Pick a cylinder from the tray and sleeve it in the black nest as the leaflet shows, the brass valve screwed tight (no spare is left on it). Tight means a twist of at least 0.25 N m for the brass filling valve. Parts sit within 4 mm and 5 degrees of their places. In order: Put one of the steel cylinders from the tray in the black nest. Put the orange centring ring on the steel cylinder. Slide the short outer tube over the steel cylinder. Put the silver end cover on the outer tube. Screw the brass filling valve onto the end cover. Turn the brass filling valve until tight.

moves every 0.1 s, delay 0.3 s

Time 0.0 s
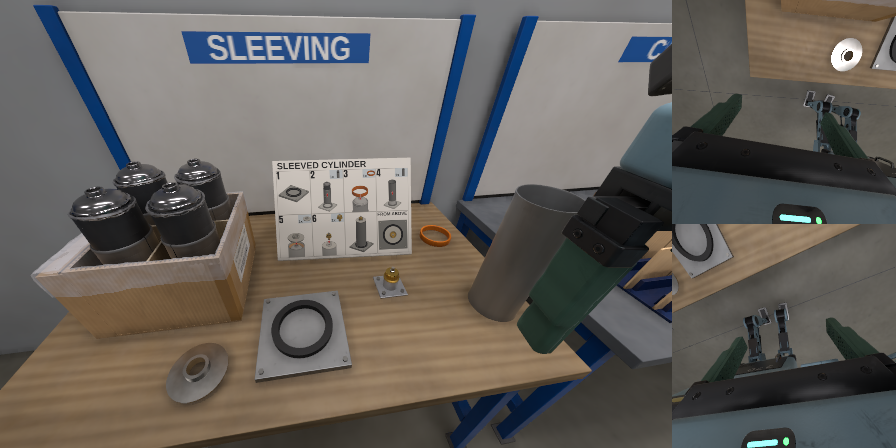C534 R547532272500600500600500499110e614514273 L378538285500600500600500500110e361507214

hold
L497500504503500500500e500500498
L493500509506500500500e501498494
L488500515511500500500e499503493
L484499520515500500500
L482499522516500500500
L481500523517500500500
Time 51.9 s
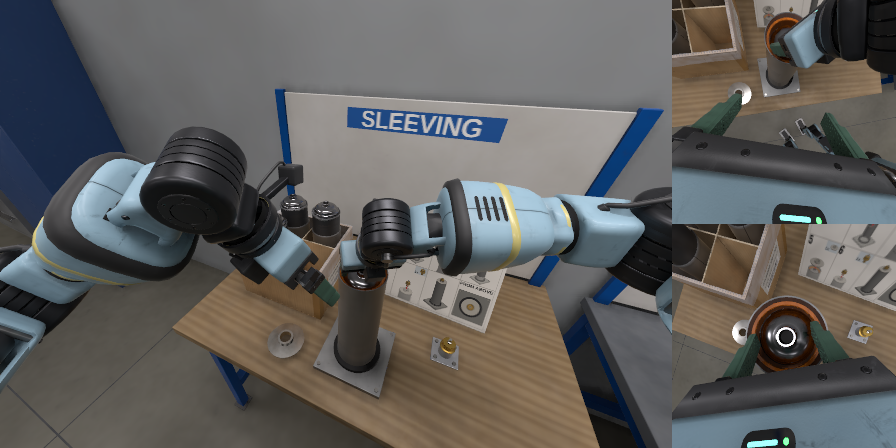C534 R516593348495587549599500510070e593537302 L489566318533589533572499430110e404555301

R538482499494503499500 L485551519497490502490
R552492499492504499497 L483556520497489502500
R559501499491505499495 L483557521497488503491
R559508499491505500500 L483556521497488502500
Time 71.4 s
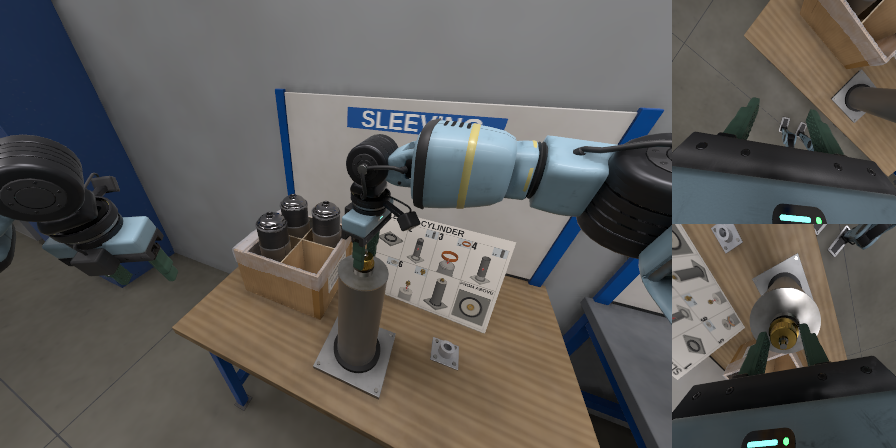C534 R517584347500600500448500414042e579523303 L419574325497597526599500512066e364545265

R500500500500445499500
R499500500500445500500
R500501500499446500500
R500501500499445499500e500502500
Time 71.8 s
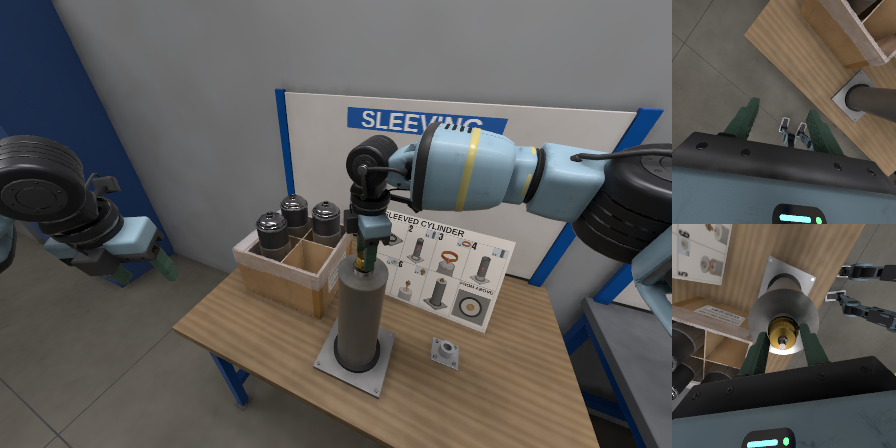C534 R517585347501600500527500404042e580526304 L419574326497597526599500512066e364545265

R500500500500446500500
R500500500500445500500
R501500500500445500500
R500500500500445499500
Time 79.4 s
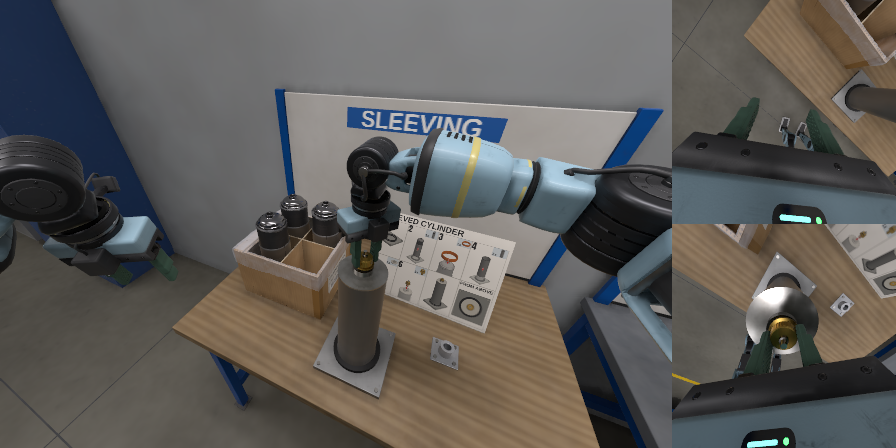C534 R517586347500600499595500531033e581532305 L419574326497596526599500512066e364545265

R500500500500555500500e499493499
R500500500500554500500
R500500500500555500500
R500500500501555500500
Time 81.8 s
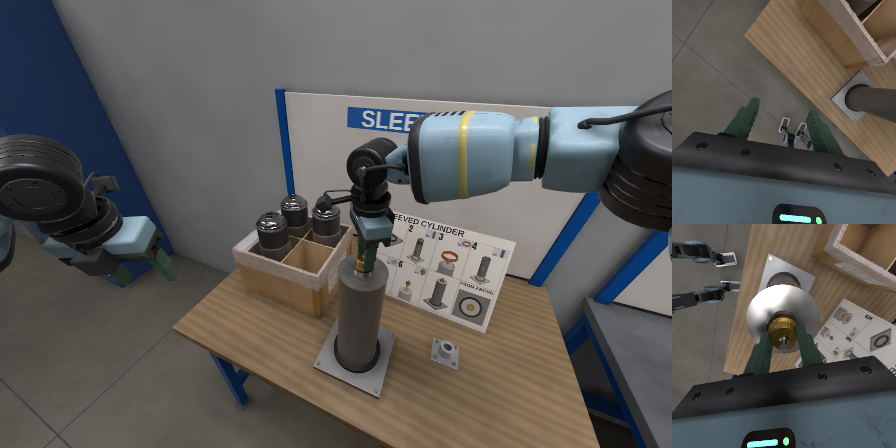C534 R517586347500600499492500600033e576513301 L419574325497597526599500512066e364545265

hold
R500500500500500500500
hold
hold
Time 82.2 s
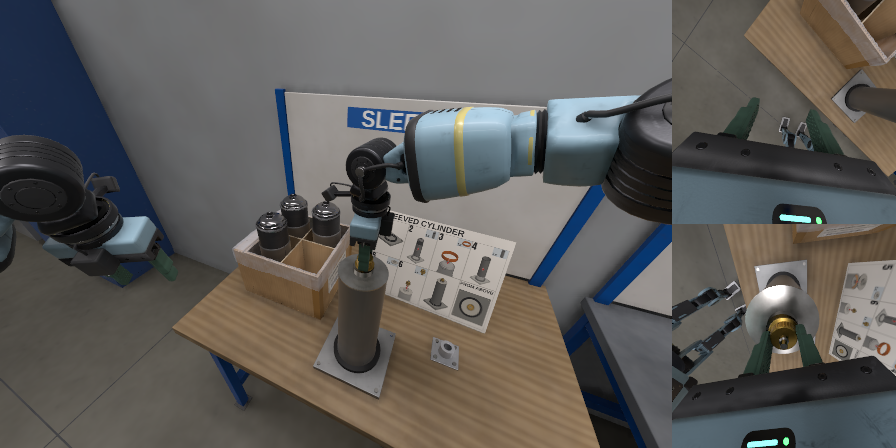C534 R517586347500600499530501595033e574511300 L419574325497597526599500512066e364545265

R500500499500477500515
R499500499500454500509
R500500500500446500500
R500500501500446500500
R500500501500445500500
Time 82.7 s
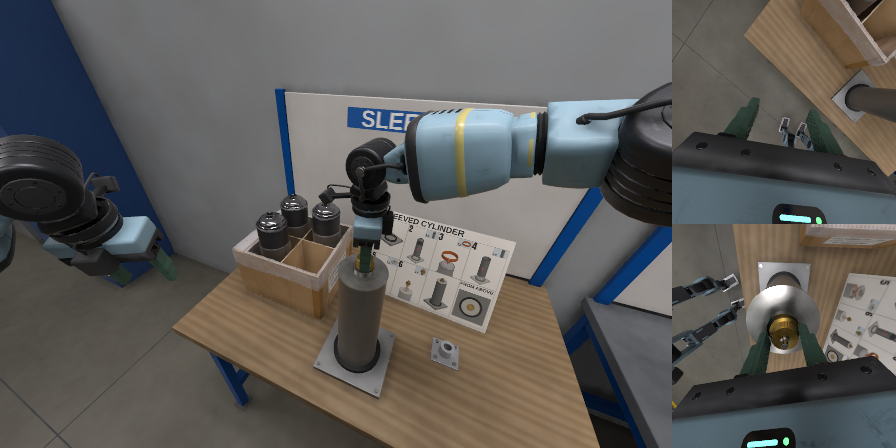C534 R517586347500600499507501600047e574511300 L419574325497597526599500512066e364545265

R500501500500445500500
R500500499500445500500
R500500500500446499500e501506502
R500500500500445499500
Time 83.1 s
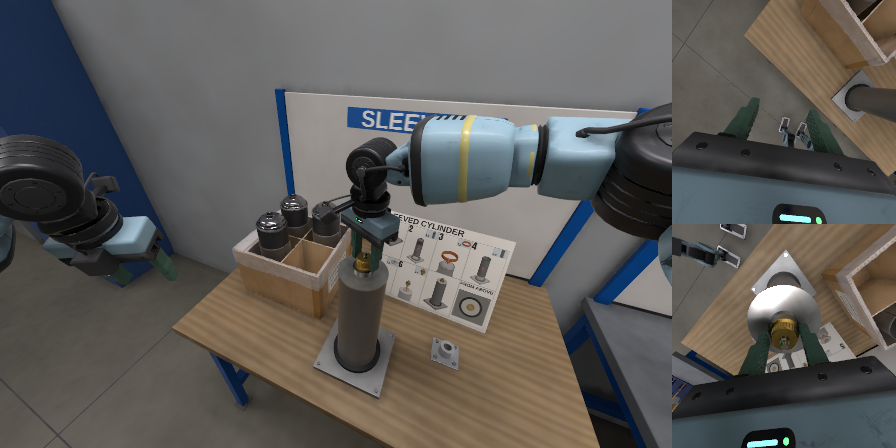C534 R517586347500600500425500566042e578518302 L419574325497597526599500512066e364545265

R499500500499445500500
R500500500499445500500
R501501500500445500500
R500500500500445500500
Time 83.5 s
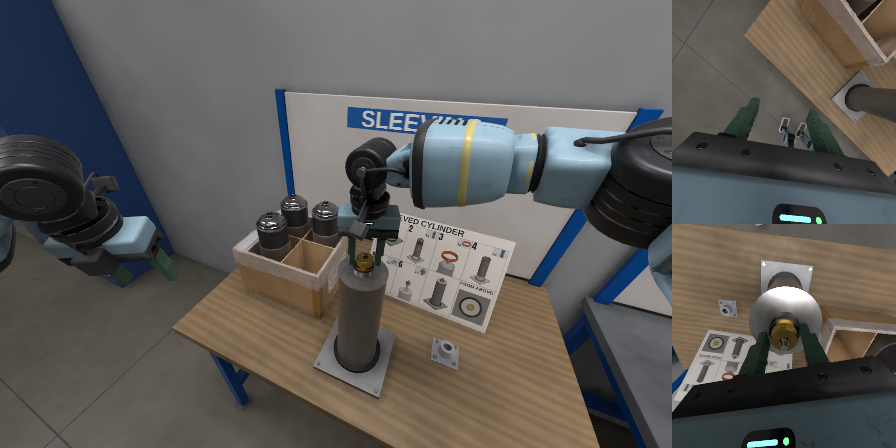C534 R517586347501600500400501500042e578520303 L419574325497597526599500512066e364545265

R500500500500446500500e501505501
R499500500500446500500
R499500500500446500500
R500501500499446499500
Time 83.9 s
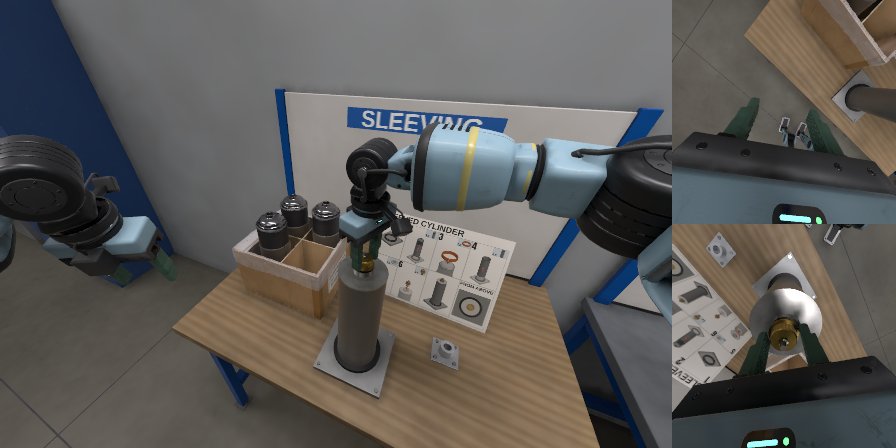C534 R517586347500600500433500426042e579524304 L419574325497597526599500512066e364545265

R500500500499445499500
R500500500500445500500
R500500500500445500500e502503501
R500500500500445500500
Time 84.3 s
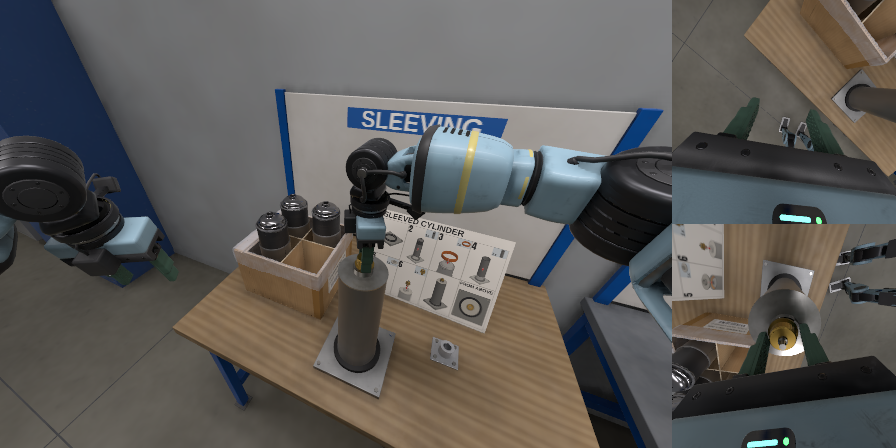C534 R517586347501600500508500400042e580527304 L419574326497597526599500512066e364545265

R500500500499445500500
R500499500499445500500
R500500500500446499500
R500501500500445500500
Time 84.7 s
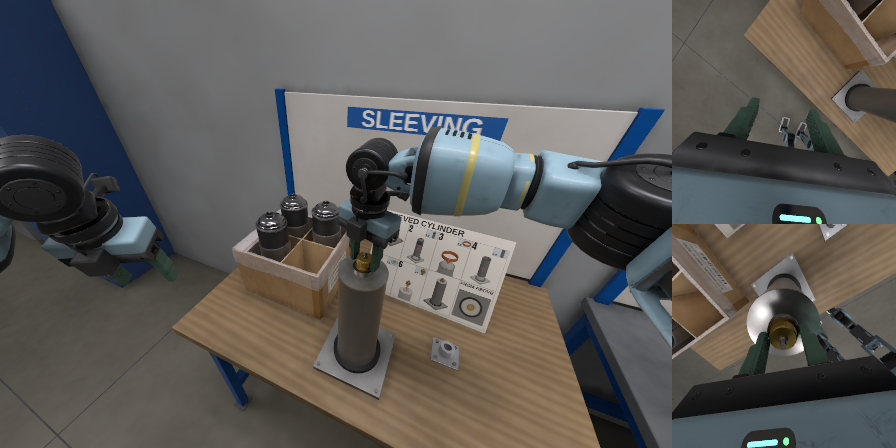C534 R517586346500600500579500439042e581529304 L419574325497597526599500512066e364545265

R500500500500446500500e500501500
R500500500500445499500
R500499500500449499460
R500501500499469500460
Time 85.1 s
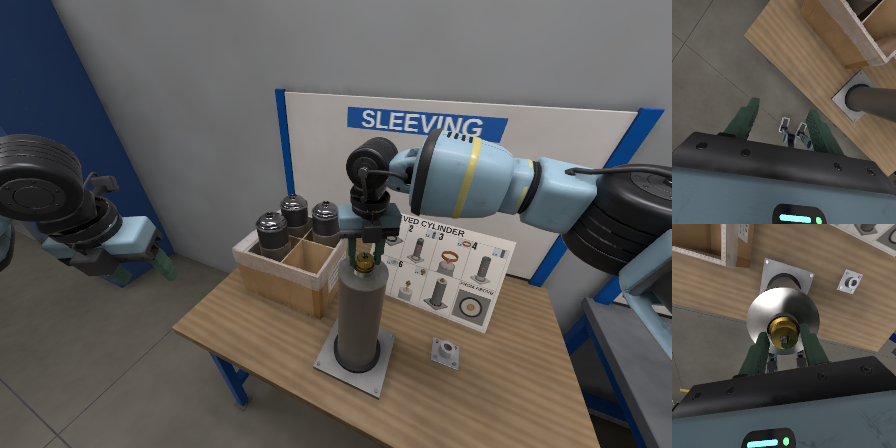C534 R517586347500600500599500516042e581531305 L419574325497597526599500512066e364545265

R500500500500493500464
R499500500500521500500
R499501500500544500500
R499501500500554500500
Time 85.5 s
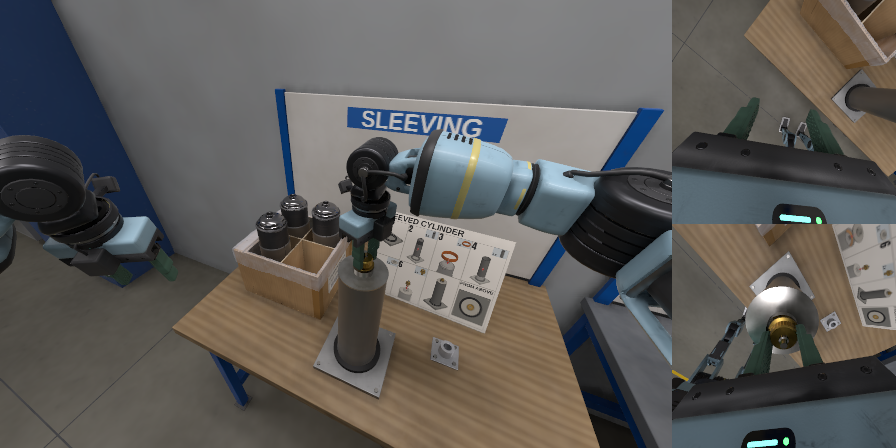C534 R517586347500600500574500568033e581532305 L419574325497597526599500512066e364545265

R499501500500555501500e500494499
R499501500501554500500
R499501500501555500500
R500501500501555501500
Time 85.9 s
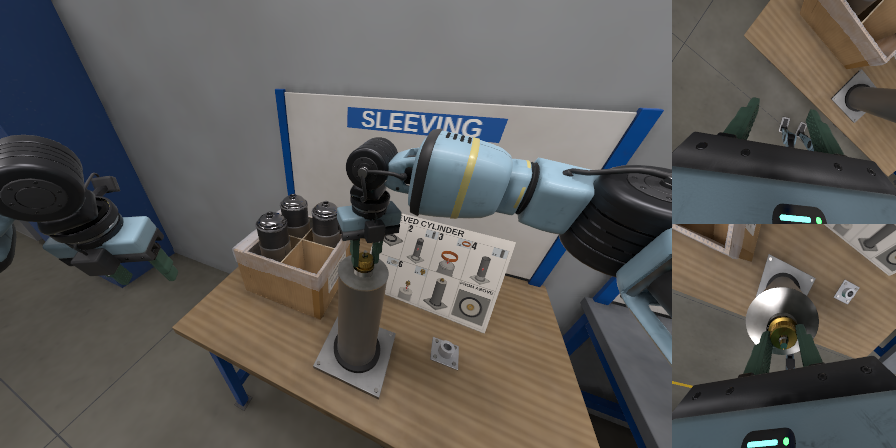C534 R517586347501600499599499511033e581532305 L419574325497597526599500512066e364545265

R500500500501555501500
R500500500500555500500
R500500500500555500500e499492498
R501500500501555500500
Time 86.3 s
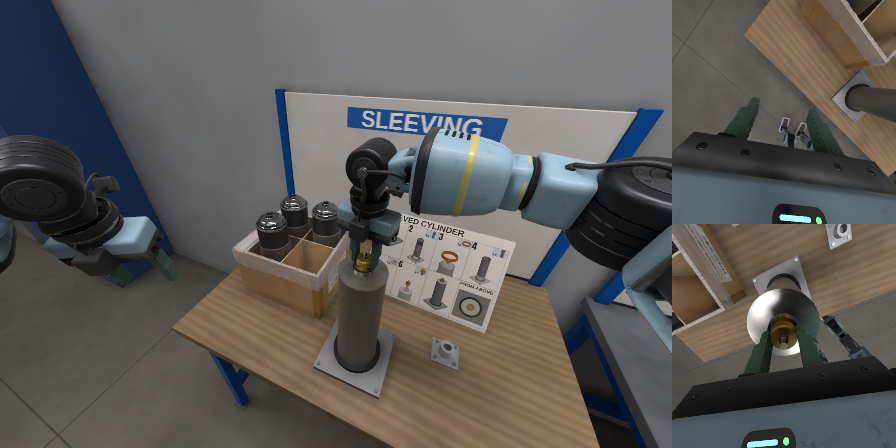C534 R517586347501600500575499434033e580529305 L419574325497597526599500512066e364545265

R501501500501554500500
R501501499501555500500
R501501499501555500500
R501501500501555500500e499491498
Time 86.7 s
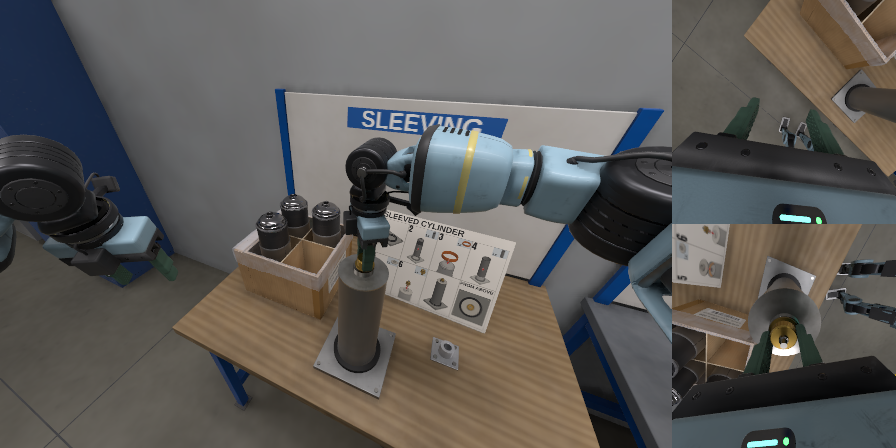C534 R517586347500600499493499400033e580526304 L419574326497597526599500512066e364545265

R500501500501555500500
R500501499501554500500
R501501499501554499500
R501501499500555499500
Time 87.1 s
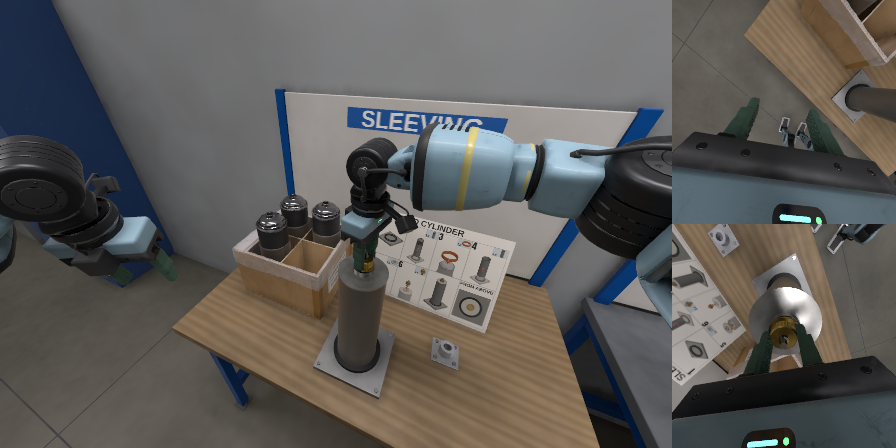C534 R517586347500600499428499430033e579524304 L419574325497597526599500512066e364545265

R500501499500555500500
R500501499500554500500e496489497
R500501499500555500500
R500501499500555499500
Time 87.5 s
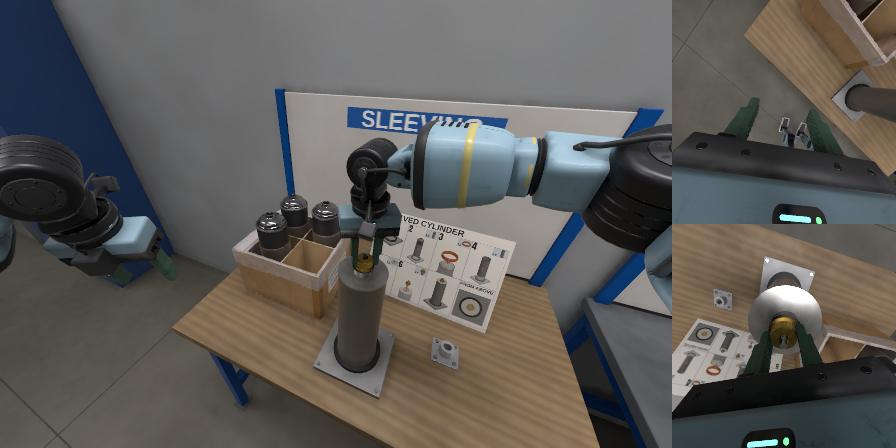C534 R517586347500600500400500505033e579521303 L419574325497597526599500512066e364545265

R500501499500554499500
R500501499500555500500
R500501499500555500500
R499501499500555500500
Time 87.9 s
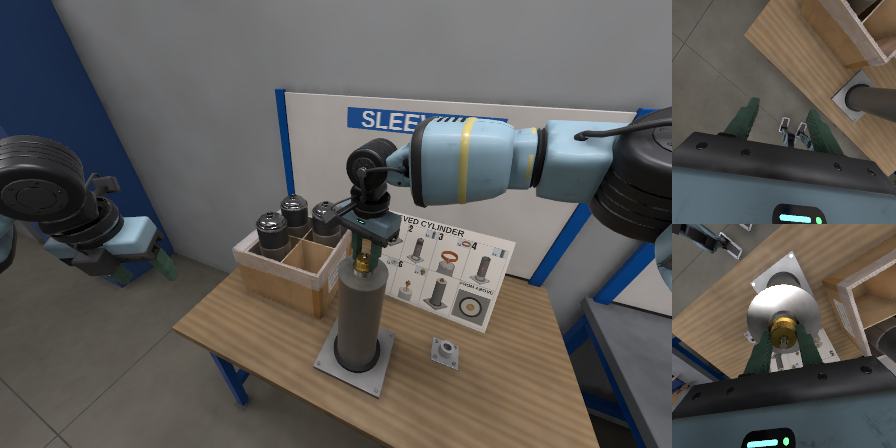C534 R517586347500600500436500577033e577517302 L419574326497597526599500512066e364545265

R500501499501551500500
R500501499501532500500
R499500500500512500500
hold
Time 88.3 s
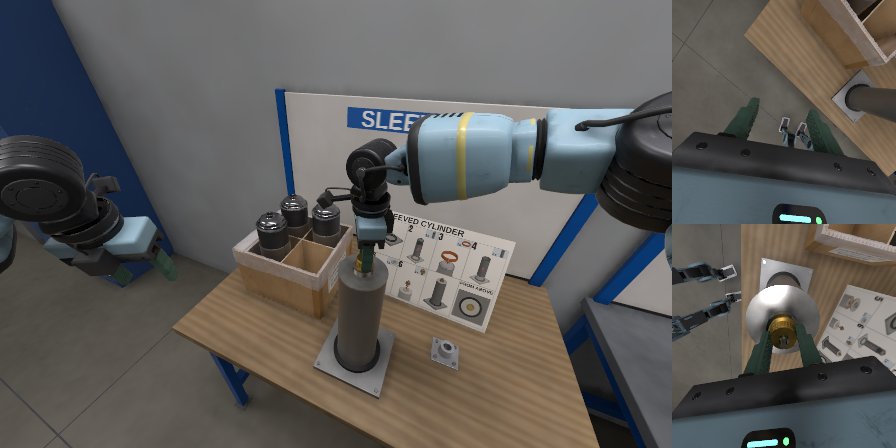C534 R517586347500600499511501599033e575514301 L419574326497597526599500512066e364545265

hold
R499500499500478500514e500500500
R499500499500456500509
R500500500500447500500
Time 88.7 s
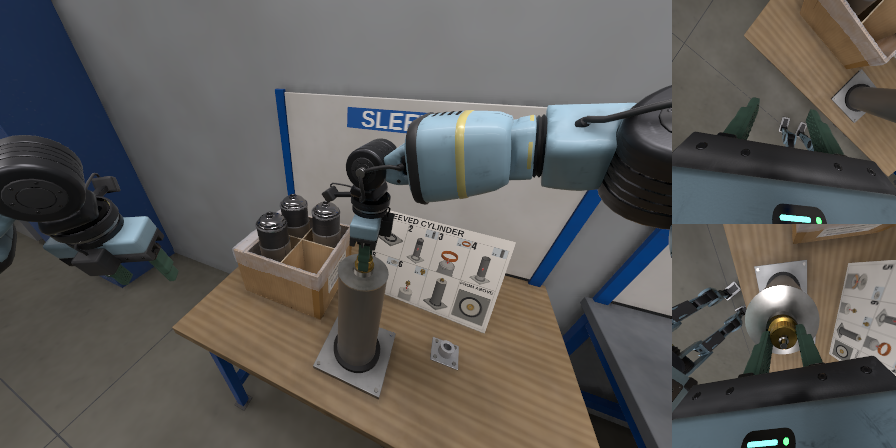C534 R517586347500600499530500595033e574512300 L419574326497597526599500512066e364545265

R501501501500447499500
R501500501500447499500
R500500500500447500500
R500500500499448500500
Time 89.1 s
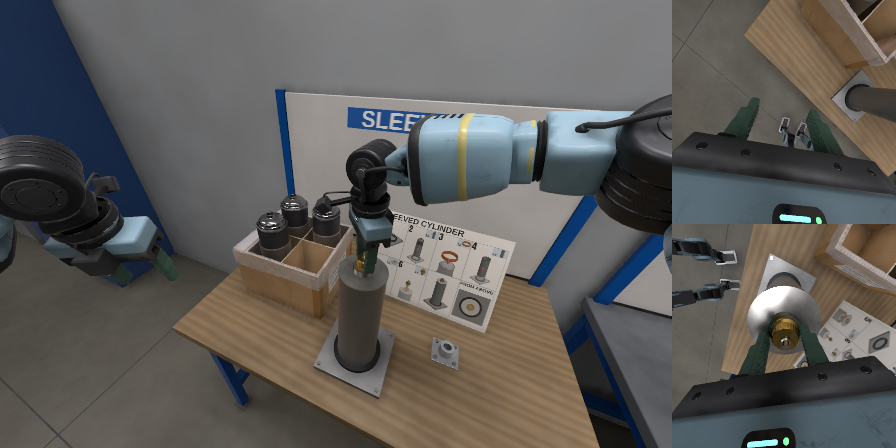C534 R517586347500600500469500595042e576514301 L419574326497596526599500512066e364545265

R500500500499447500500
R500500500500448500500
R500500500500448500500
R500501500500447500500e501505502
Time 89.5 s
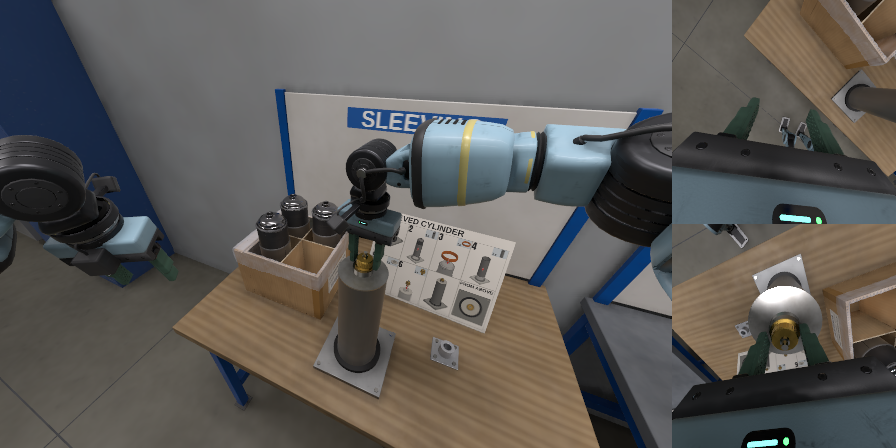C534 R517586347500600499411501545042e578519303 L419574326497597526599500512066e364545265

R500500500500448500500
R500500500500448500500
R500500500500447500500
R499501500500447499500
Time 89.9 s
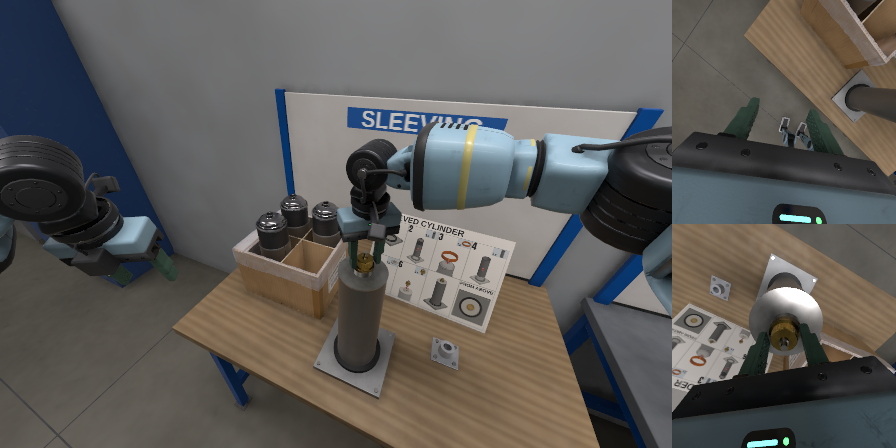C534 R517586347500600500405500468042e579522303 L419574325497597526599500512066e364545265

R499500500500447499500
R500500500499448500500
R500500500499447500500e501504501
R500500500500448500500
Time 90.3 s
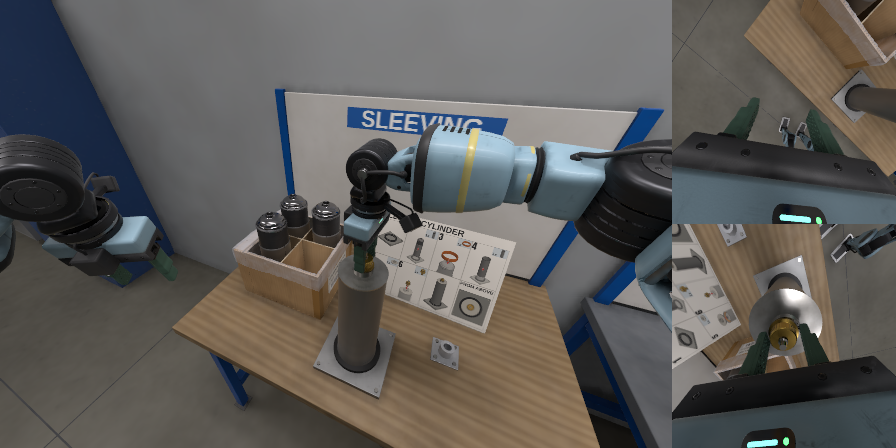C534 R517586347501600500456501410042e580525304 L419574325497596526599500512066e364545265

R500500500500448500500
R500500500500448500500
R500500500499447499500
R500500500500447499500
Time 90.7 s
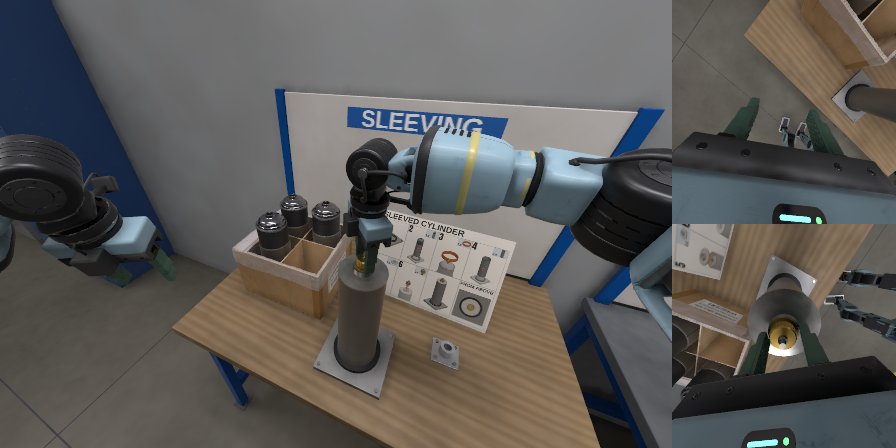C534 R517586347500600500533500406042e580527304 L419574325497597526599500512066e364545265

R500501500500448500500e500502500
R500501500499448500500
R500499500499451500460
R500501500500470500460
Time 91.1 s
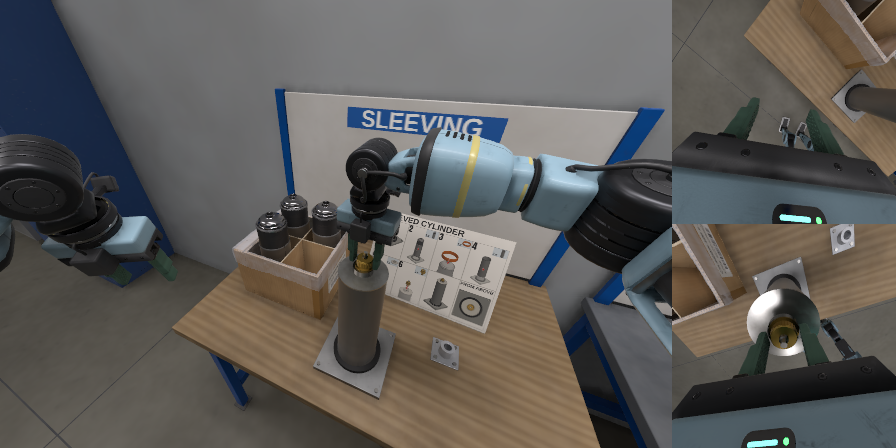C534 R517586347500600500591500458042e581530305 L419574325497597526599500512066e364545265

R500500501501489500461
R500503500
R499505500500504500500
R499506501500524500500
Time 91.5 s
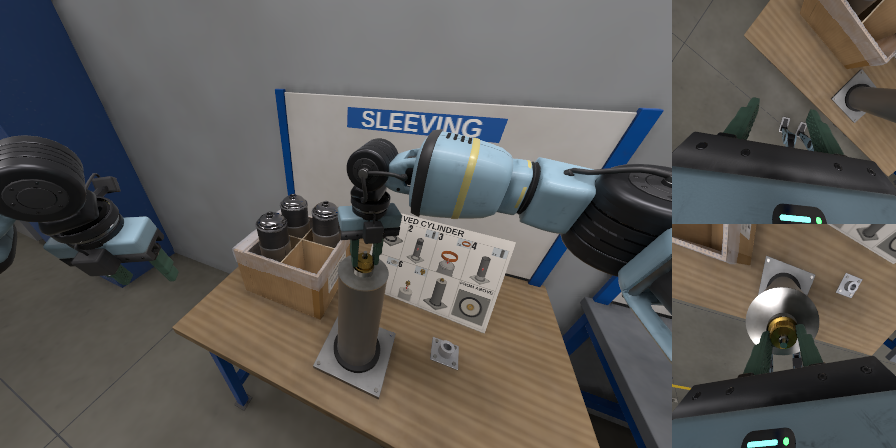C534 R517586347500600500599500513033e581531305 L419574326497597526599500512066e364545265

R499506501500544500500
R500506501500554500500
R500506501500556500500e500495499
R500506500500557500500
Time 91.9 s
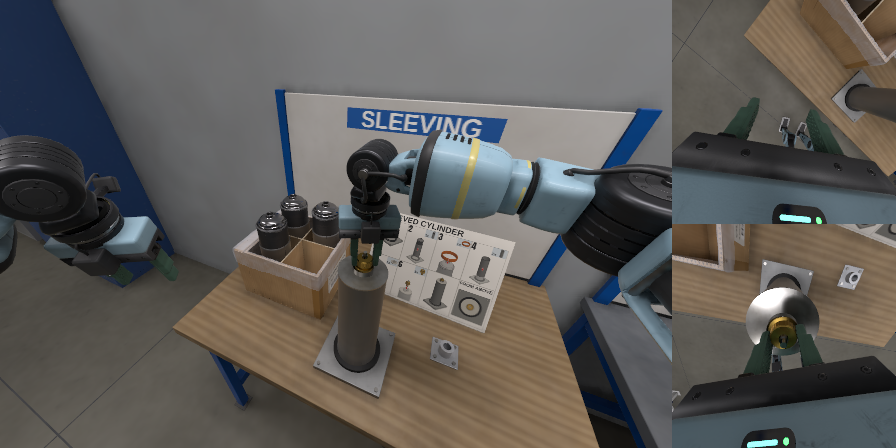C534 R517586347500600500600500490033e581531305 L419574326497596526599500512066e364545265

R500506500500556500500
R501506500500555500500
R501506500500556500500
R501506500500556500500
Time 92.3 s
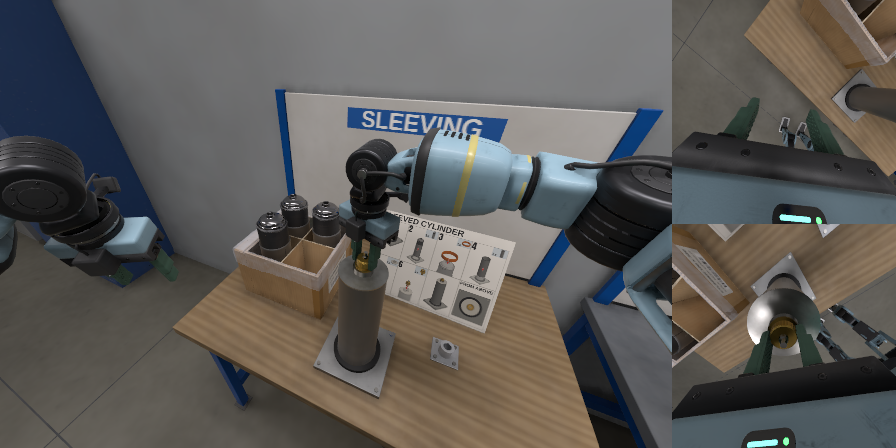C534 R517586347500600500560500420033e580529305 L419574326497597526599500512066e364545265

R501506499501556500500e500494499
R501506499501556500500e500492498
R501506499500556500500
R501506498500556500500
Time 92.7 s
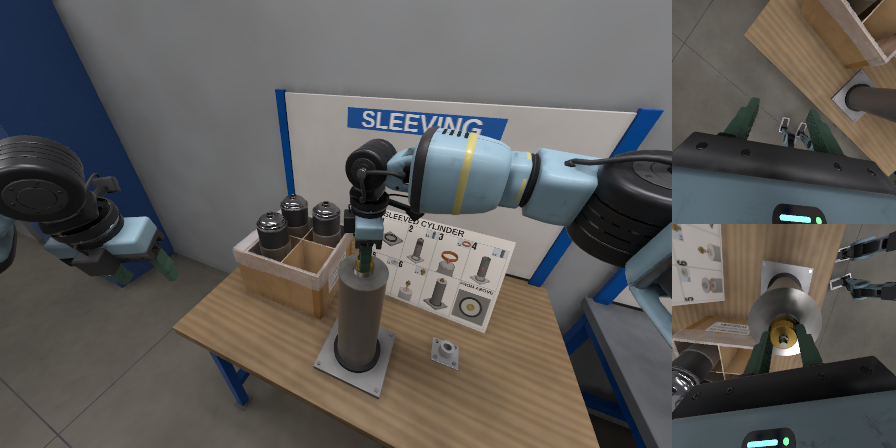C534 R517586347500600500483500401033e580528305 L419574326497597526599500512066e364545265

R501506498500556500500
R501506499500557500500
R501506500500556500500e498493499
R500505500500556500500e497491498
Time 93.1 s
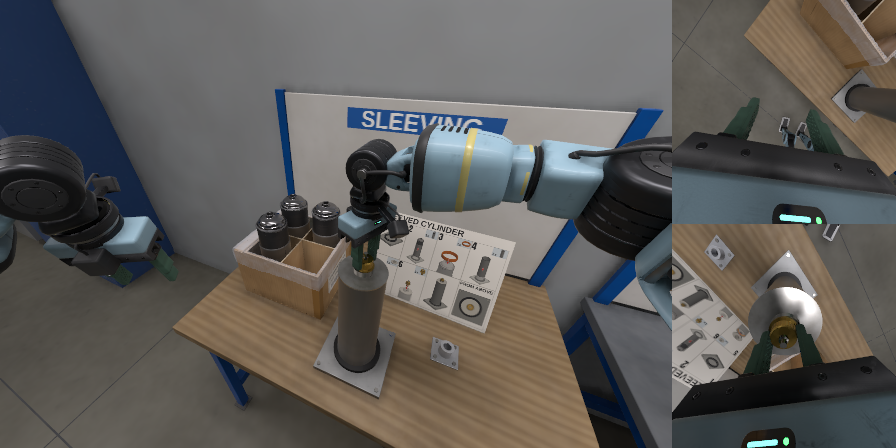C534 R517586347500600500416500446033e579524304 L419574326497597526599500512066e364545265

R500504500500553500500
R500504500500534500500
R500504500500515499500
hold
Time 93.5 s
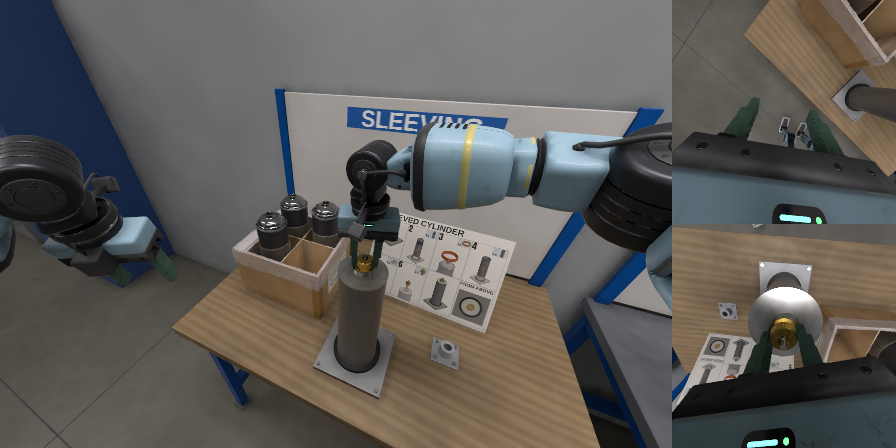C534 R517587347500600500403500523033e579521303 L419574325497597526599500512066e364545265

hold
R500504499500501500523
hold
R500503500
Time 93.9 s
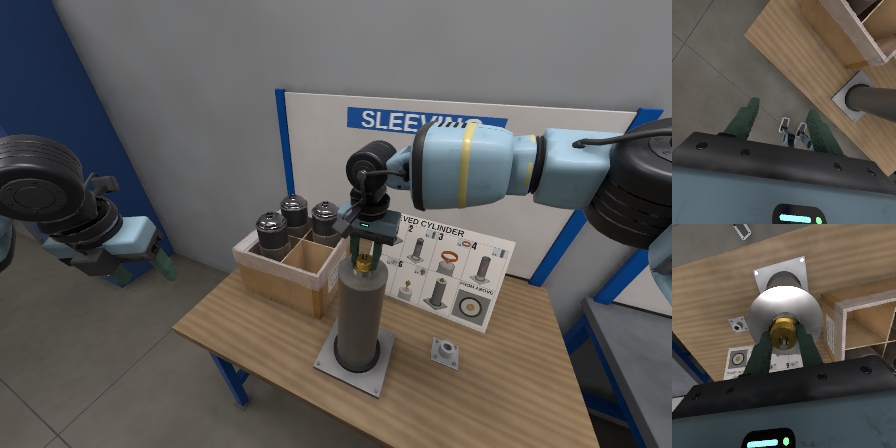C534 R517587347500600500409500542033e578520303 L419574325497596526599500512066e364545265

R500500501500501500500
R500499500
hold
hold
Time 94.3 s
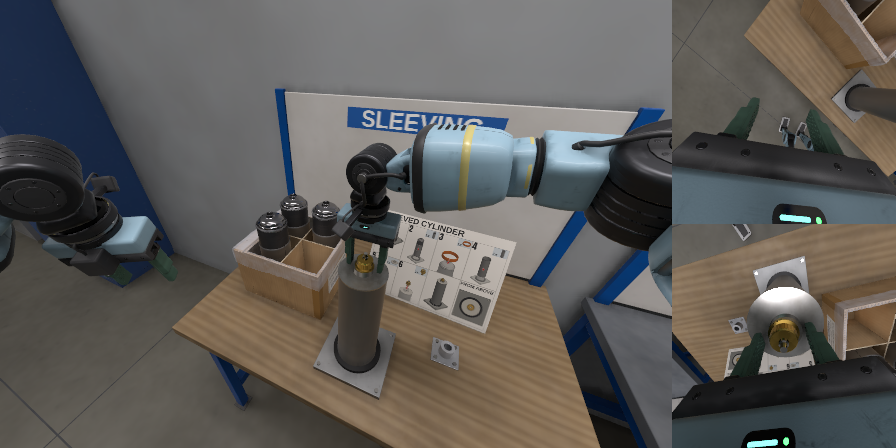C534 R517588347500600500409500543056e578520303 L419574325497597526599500512066e364545265

hold
R500488500
R500475500
R500463500
R499459500
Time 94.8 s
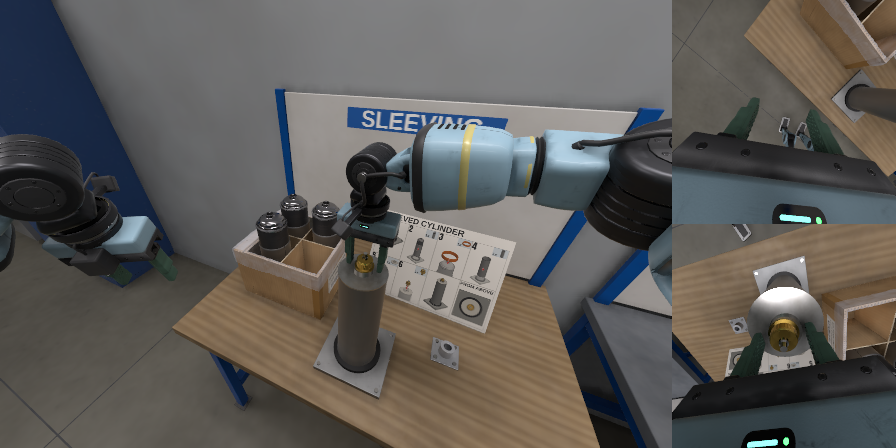C534 R517588347500600500410500543056e578520303 L419574325497596526599500512066e364545265

R499462500
R500472500
R500485500
R500495500
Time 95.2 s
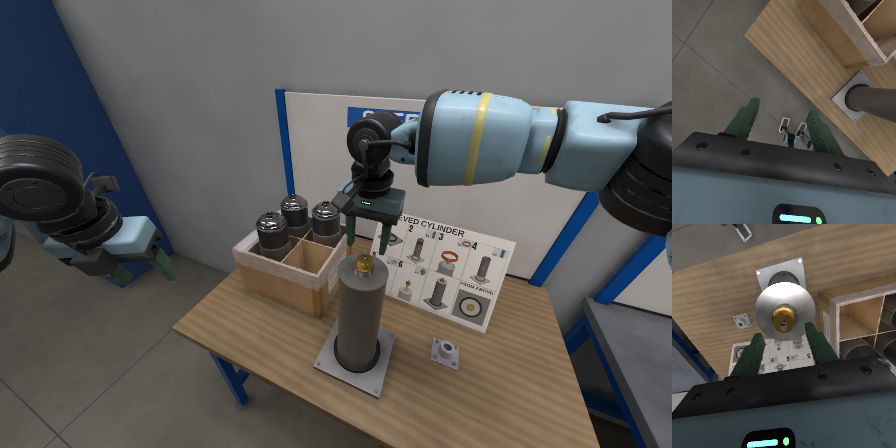C534 R517573347500600500410500543056e578514301 L419574325497596526599500512066e364545265

hold
hold
R500500500
hold
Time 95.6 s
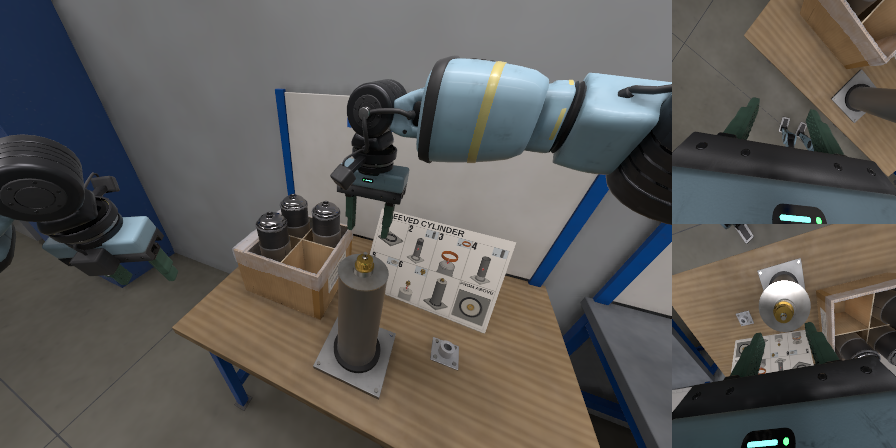C534 R517565347500600500410500543056e577511299 L419574325497597526599500512066e364545265

hold
hold
hold
hold
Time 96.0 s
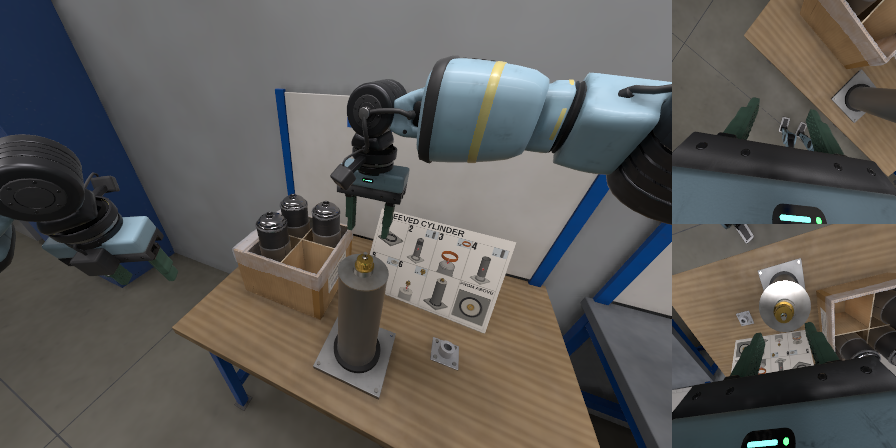C534 R517565347500600500410500543056e577511299 L419574325497597526599500512066e364545265

hold
hold
hold
hold
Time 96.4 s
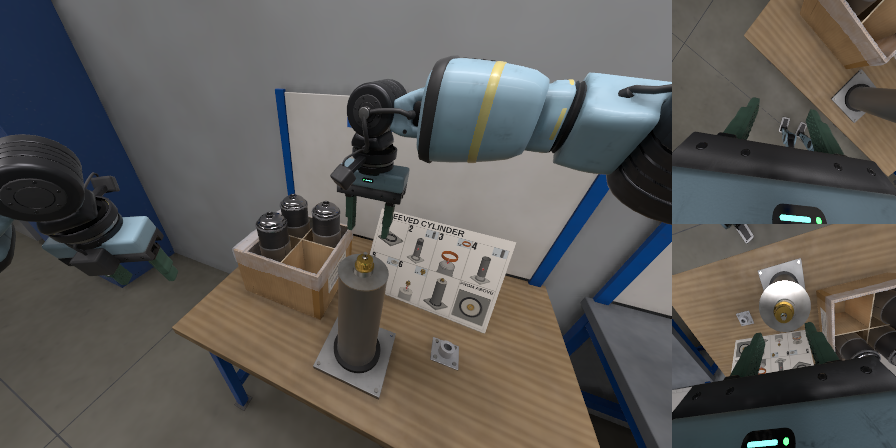C534 R517565347500600500410500543056e577511299 L419574325497597526599500512066e364545265

done
